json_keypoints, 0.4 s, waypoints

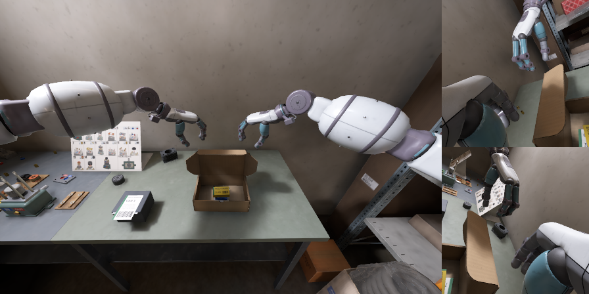R 793 -132 281, 11 17 -98, 54 82 21, 54, tips 21 21 153, 30 95 155, 6 95 154. L 799 119 283, 10 -18 -98, -50 84 -20, 53, tips 21 -21 153, 30 -95 154, 6 -95 154. Base. Head 0 33. Camera 212 0 623, 84 0 -54, 0 -100 0
{"right": {"points": [779.4, -152.9, 398.7, 773.2, -162.4, 273.6, 812.8, -102.1, 288.8], "thumb": [21.3, 20.8, 153.0], "index": [30.0, 94.9, 154.7], "middle": [5.6, 94.9, 154.4]}, "left": {"points": [787.5, 140.7, 400.8, 781.1, 150.2, 275.8, 817.5, 88.3, 290.7], "thumb": [21.3, -21.2, 152.8], "index": [29.5, -95.1, 154.4], "middle": [6.3, -94.7, 154.0]}, "base": [0.0, 0.0, 0.000], "head": [-0.001, 0.575]}

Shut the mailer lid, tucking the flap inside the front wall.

{"right": {"points": [779.3, -149.9, 324.2, 772.0, -158.3, 199.1, 820.1, -104.2, 214.6], "thumb": [21.5, 21.5, 153.1], "index": [30.0, 94.8, 154.7], "middle": [5.8, 95.4, 153.8]}, "left": {"points": [791.3, 140.8, 325.9, 784.5, 151.3, 201.0, 823.6, 90.8, 215.4], "thumb": [21.4, -21.0, 152.8]}, "base": [0.3, 0.0, 0.000]}
